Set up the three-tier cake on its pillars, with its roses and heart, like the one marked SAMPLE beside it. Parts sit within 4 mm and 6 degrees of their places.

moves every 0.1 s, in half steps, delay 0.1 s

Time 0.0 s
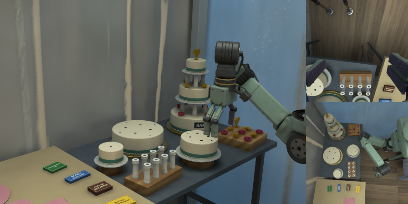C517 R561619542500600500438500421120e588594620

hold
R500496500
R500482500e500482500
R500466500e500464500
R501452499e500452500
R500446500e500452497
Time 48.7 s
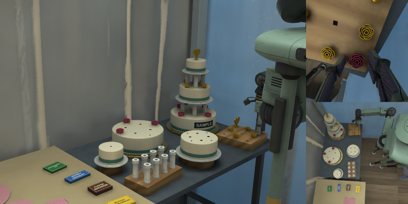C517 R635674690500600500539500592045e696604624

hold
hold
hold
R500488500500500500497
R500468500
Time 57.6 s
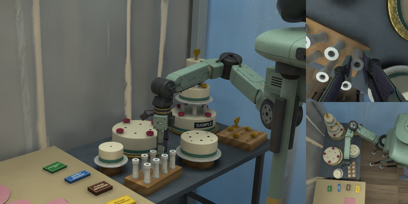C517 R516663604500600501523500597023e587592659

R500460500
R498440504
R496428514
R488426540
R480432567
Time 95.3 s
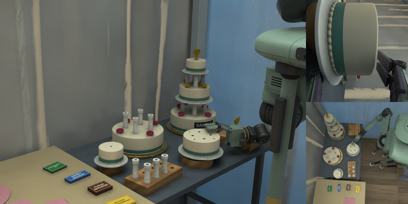C517 R567667643402500478500400499075e692609631

hold
R500496500
hold
hold
hold
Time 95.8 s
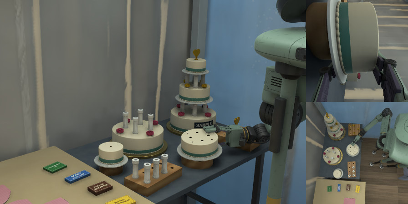C517 R567667643402501479499400499062e692608631

R501492499
R500490500
R500484500497500503495
R499482499
R500478497
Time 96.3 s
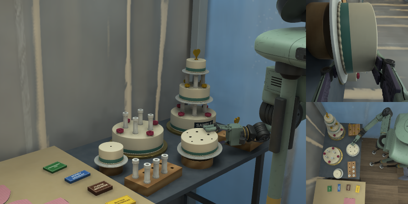C517 R567665643402502479498400498060e692606630

R501474499497500506500
R500472500
R500476500
R500484500496500504500
hold
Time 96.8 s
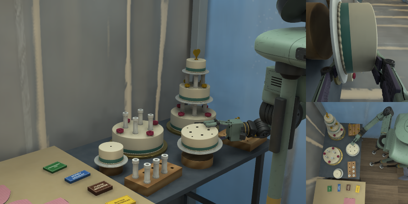C517 R567660643402501479499400499060e693603629

hold
hold
R500496497497500506500
R500494497
R499476501
R494454503
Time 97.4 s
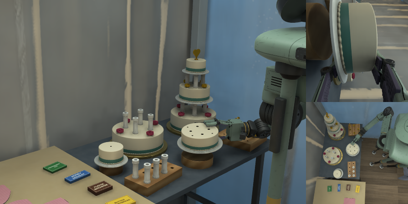C517 R567658643402500479500400499060e693603629

R483432508496502504500
R468422515496506504500
R449424524497508506500
R435434532495510507500
R426452537494510508500
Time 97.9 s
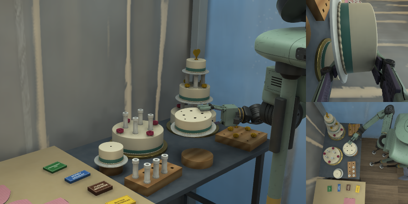C517 R556641648401499484501400500060e691597630

R420462540494512508500
R416472544495514507500
R414480543495514507500e465592553
R413486544495514507500e456606553
R413490544494512508500e447622548
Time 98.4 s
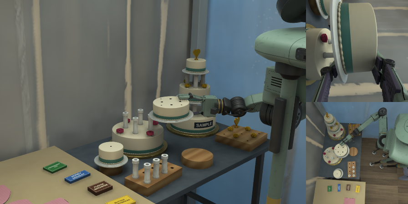C517 R534635658400496495504400502060e681615644

R413492544494512508500e436630542
R412494542494514508500e428636533
R413496544495514507500e417638524
R417496540497512508500e410626514
R438496532497510508500e426594505
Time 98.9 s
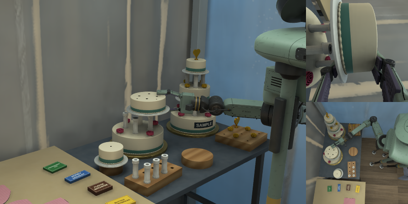C517 R511634669400493506507400504060e661645652

R458496522495508507500e446566500
R478496512e470540497
Re487520495
hold
hold
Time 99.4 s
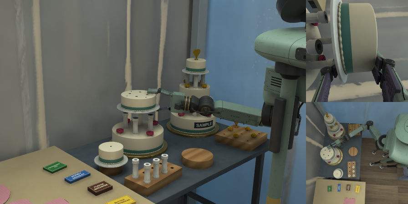C517 R505634672401492510508400506060e654653653

hold
R500496500500500506500
R500500500501500504500
R499506501503500506500
R499510501503500506500
R499512501
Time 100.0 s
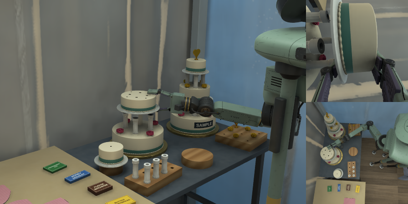C517 R505635672401491510509400503060e654654652

R500510500
R500508500
R501506499
R501506499
R501506499
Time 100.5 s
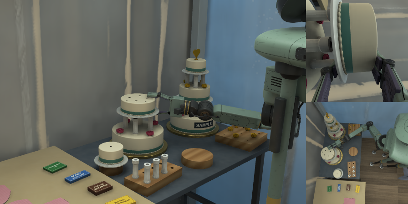C517 R505639672401491510509400503060e654655652

R500506500
R500502500
R500498500
hold
hold
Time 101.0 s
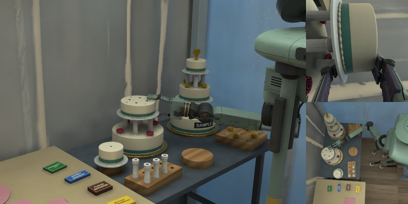C517 R505641672401491510509400503060e654655651

hold
hold
R501492499
R503492497
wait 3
R500498500500500500528
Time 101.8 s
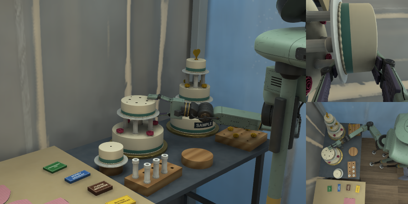C517 R505641672401491510509400503060e655655651

hold
hold
hold
hold
hold
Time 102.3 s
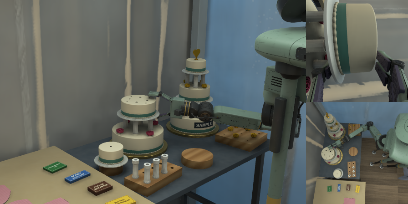C517 R505640672401491510509400503088e655655651

hold
hold
R507502499
R521502497
R540502496
R556504493
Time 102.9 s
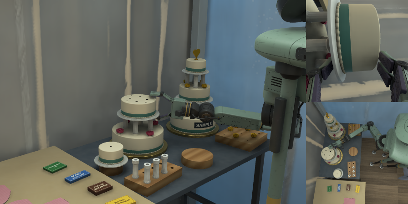C517 R508641672401491510509400503088e659654650

R566506492
R568506492
R558506493
R541504495
R524502497
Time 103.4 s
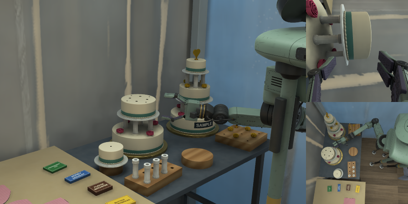C517 R524642670401491510509400503088e674645644

hold
hold
hold
R500500500
hold
R500502500
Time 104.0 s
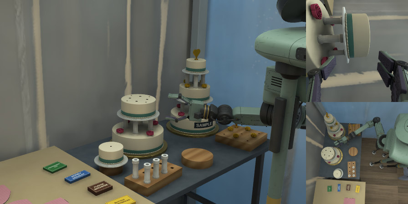C517 R526642670401491510509400503088e675644644

hold
hold
hold
R513504502496504493460
R527508506491508484460
R545510508486512475460
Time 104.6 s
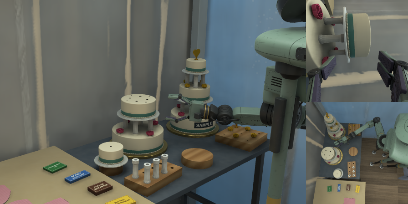C517 R529643671401497513504400506081e677642642

R559514509480518466461
R575520508475522458500
R580522508472524455500
R586522508473524452500
R587524507474524451500
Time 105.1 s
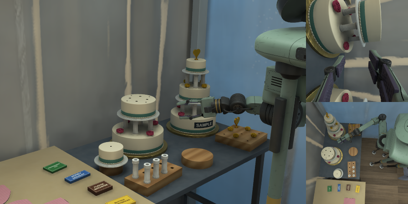C517 R545648673409531527475407526042e690624634

R590524507473524449500e512342478
R587522507471522450500
R589522509473520452500
R590522507471518450500e482400484
R592520506470516452500e483450496
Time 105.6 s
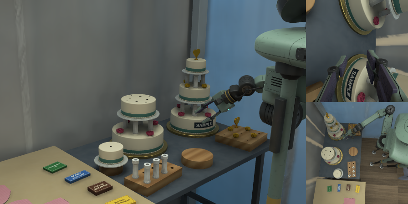C517 R569654675439573530447434553042e690590628

R592518506468516450500e488486511
R590518504467516452500e482492522
R589518506467516452500e479492527
R583516506471514456500e475492528
R573514504475514461500e479506530
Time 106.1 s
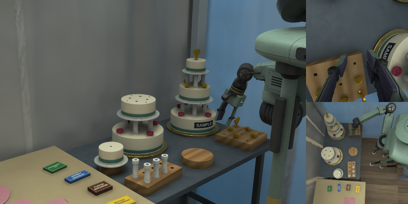C517 R593659676480597511437478574042e686587631

R557510503482510468500e483510526
R535506503490506480500e488510519
R517504504495504488500
hold
R499502501500500500500
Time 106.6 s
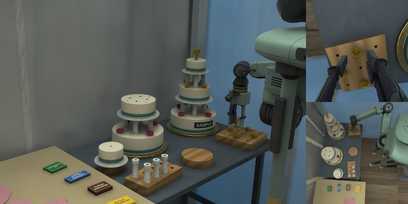C517 R604660676500600500440500580042e684588635

R499500501
hold
R500502500
R499516499
R500532497
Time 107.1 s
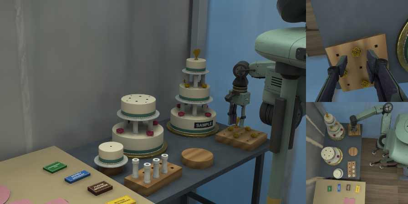C517 R604661676500600501440499580042e684589635

R500544497
R500550500
R500546500
R500534500
R500518500500500500500
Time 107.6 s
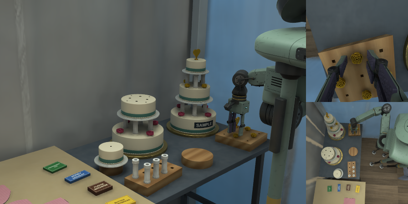C517 R604672676500600500440500580042e684594637

hold
hold
hold
R500498500500500500482
hold
R500500500
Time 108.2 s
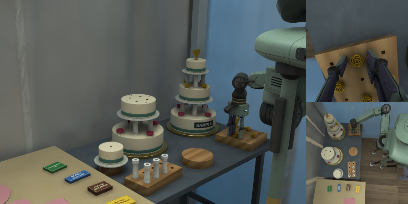C517 R604674676500600500440500580038e684595638

hold
hold
hold
R500490500
R500470500
R494446500
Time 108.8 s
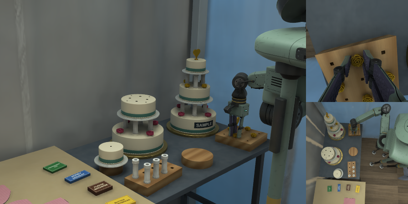C517 R604672676500600500440500580025e684593637

R485430498
R462426494
R432430491
R410436487e441494554
R402444487e432504562
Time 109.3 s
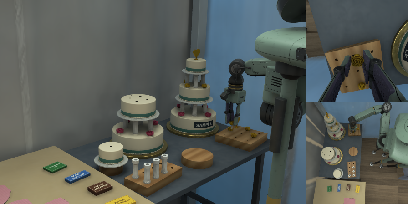C517 R594654675500600501440499580025e676586642

R400450485
R397450485e415492555
R396450484e414504554
R397454485e409496545
R397452485
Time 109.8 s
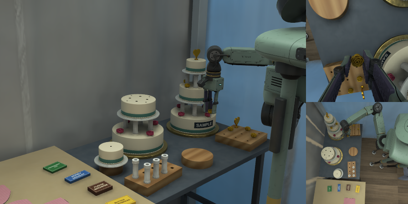C517 R567641670500600500440500580025e653585656

R400452485
R400452485
R396452484
R397454485e393502519
R395456485e392508515
